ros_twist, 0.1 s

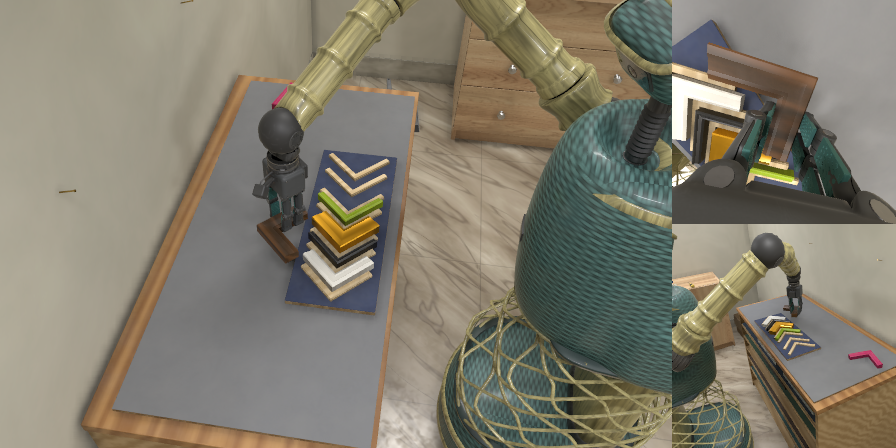R 696 117 100, 1 1 -100, 80 -60 0, 33. Base. Camera 334 986 1102, 19 -64 -74, -96 -28 0

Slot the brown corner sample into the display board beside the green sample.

twist: {linear: {x: -0.048, y: -0.121, z: 0.001}, angular: {x: 0.01, y: -0.01, z: 1.22}}
gripper: {position: 0.000}
cmd_vel: {linear: {x: 0.000, y: 0.000}, angular: {z: 0.00}}
